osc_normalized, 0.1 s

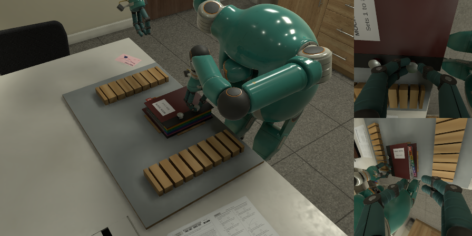R 280 -411 295, 5 50 -87, -11 -86 -50, 35, tips 0 -27 145, 12 25 146, -12 26 146. L 276 -86 99, 0 -1 -100, -99 12 0, 15, tips 0 17 145, 12 -13 145, -12 -17 146. Base. Camera 983 643 947, -47 -57 -67, -77 64 0

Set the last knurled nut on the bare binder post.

[0.000, 0.000, 0.000, 0.000, 0.000, 0.000, 0.43, 0.000, 0.000, 0.000, 0.000, 0.000, 0.000, 0.000, 0.000, 0.000, -0.003, 0.001, 0.006, -0.002, 0.004, -0.264, 1.00, 0.000, 0.000, 0.000, 0.000, 0.000, 0.000, 0.000, 0.000, 0.000, 0.000, 0.000, 0.000]
